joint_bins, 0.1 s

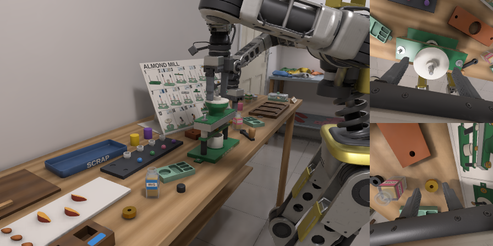R joints 98 60 -123 117 -98 65 6, 367 -262 861, 0 1 -100, 78 -62 -1, 45. L joints 107 22 -101 109 -76 81 68, 374 36 1013, 1 0 -100, -27 -96 0, 90. Torso joints 427. Base. Camera 231 891 1193, 27 -91 -31, -96 -28 0

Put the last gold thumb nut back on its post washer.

128 128 128 128 128 128 128 104 133 134 130 128 133 133 131 201 128 128 128 128
